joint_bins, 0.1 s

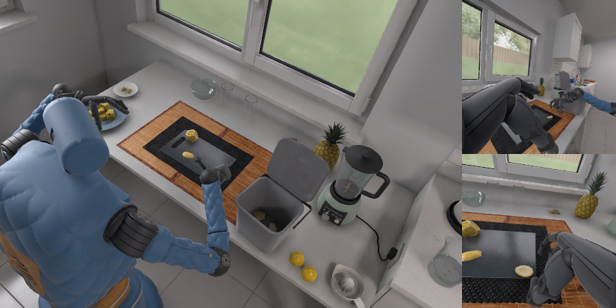R joints 43 37 -37 113 28 -75 75, 592 -168 65, 14 46 -88, 94 -33 -2, 31, tips 17 14 109, 27 79 111, 6 44 75, -13 40 67. L joints 16 47 18 126 110 -66 10, 422 228 266, -10 -81 -57, -81 40 -43, 96, tips 17 13 122, 29 -106 123, 6 -107 125, -18 -107 121. Torso joints 254. Camera -219 -683 1241, 60 33 -73, 57 -81 10

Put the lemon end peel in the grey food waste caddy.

130 122 123 121 124 129 125 82 128 128 128 128 128 128 128 128 128 128 128 128 128 128 128 128 128 128 128 255 128 128 128 128 128 128 128 128 128 128 128 128 128
